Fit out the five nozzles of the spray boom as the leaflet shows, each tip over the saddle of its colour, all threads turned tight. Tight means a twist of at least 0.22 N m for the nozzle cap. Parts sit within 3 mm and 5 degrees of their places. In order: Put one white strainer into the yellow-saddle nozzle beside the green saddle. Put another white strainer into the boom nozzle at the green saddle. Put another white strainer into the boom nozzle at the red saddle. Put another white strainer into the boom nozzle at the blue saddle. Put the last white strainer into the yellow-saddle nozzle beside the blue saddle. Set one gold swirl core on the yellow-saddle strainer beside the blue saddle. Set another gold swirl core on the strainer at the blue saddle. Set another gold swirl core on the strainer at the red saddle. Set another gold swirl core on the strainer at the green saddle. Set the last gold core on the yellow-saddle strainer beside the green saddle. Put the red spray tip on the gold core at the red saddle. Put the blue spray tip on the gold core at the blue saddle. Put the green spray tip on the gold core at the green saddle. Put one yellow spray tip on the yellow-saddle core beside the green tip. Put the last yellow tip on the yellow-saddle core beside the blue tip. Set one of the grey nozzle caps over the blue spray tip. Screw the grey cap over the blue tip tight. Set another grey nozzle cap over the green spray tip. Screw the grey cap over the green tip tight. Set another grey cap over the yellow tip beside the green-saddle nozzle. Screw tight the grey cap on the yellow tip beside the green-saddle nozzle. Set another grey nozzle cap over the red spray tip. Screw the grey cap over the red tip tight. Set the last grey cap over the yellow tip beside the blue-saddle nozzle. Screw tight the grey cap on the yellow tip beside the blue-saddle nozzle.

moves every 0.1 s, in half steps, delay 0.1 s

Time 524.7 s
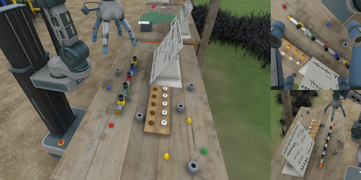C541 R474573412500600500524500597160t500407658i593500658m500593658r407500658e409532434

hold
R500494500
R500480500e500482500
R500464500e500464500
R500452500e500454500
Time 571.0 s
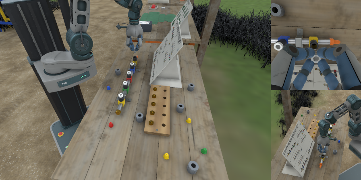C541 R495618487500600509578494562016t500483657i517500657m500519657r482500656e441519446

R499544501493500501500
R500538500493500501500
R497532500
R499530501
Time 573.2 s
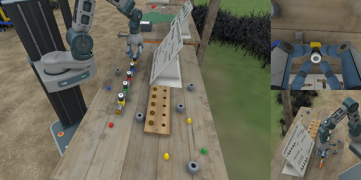C541 R495629487499600505578498563032t500475657i526500658m500526657r474500657e447522451

R507448466500506500500
R512456440500510500500
R515476414499510501500
R518494400496512501500
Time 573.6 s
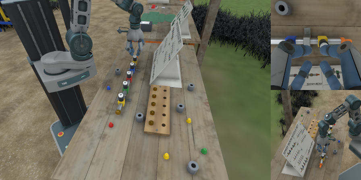C541 R497621478499600505581498559032t500475657i526500658m500526657r474500657e443520446

R520500396494512500500
R517502396496512498500
R517504396496512498500
R519504394496512498500
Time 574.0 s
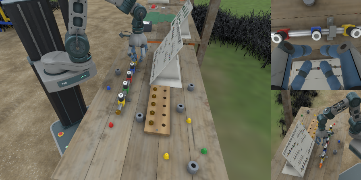C541 R501621454500600502586499551032t500475657i526500658m500526657r474500657e442519434

R520504396494512500500
R520504396497512500500
R521504397497512500500
R530508400499512499500
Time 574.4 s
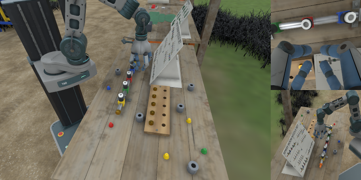C541 R506622432500600500590500543032t500475657i526500658m500526657r474500657e444520426

R541514406500514500500
R553522422500514500500
R568530447500512500500
R567532475499508499500
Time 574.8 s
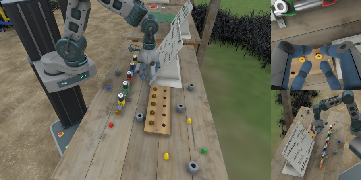C541 R516626416499600501594500535032t500475657i526500658m500526657r474500657e454525420

R555526497499506499500
R534516507499504499500
hold
hold
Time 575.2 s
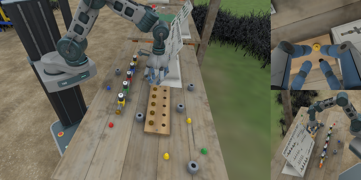C541 R524630416499600500595501532032t500475657i526500658m500526657r474500657e462530420

hold
hold
hold
R500518500
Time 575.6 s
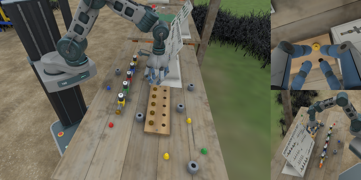C541 R524630416500600500595500532032t500475657i526500658m500526657r474500657e461530420

R500538500
R500554500
R500558500
R499550501
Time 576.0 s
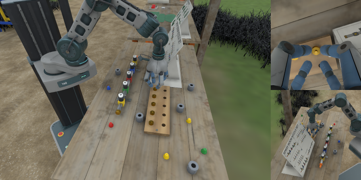C541 R524639416500600500595500532032t500475657i526500658m500526657r474500657e466533420

R499536501
R500518500
hold
hold
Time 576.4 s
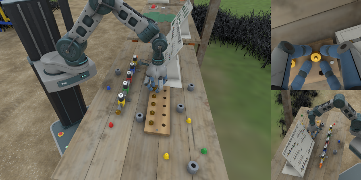C541 R524643416500600500595500532032t500475657i525500657m500526657r474500657e467535420

Rt500504500i496500500m500496500r504500500
hold
Rt500505500i495500500
Rt500505500i496500500m500496500r504500500
Rt500505500i496500500m500496500r504500500
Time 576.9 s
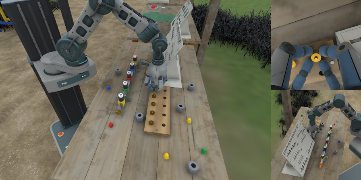C541 R524643416499600500595501532025t500478658i521500657m500522657r478500657e467535420

Rt500505500i496500500
Rt500506499i495500500m500501500r504500500
Rt500506499i501500500m500501500r499500500
Rt500501500i499500500m500499500r501500500
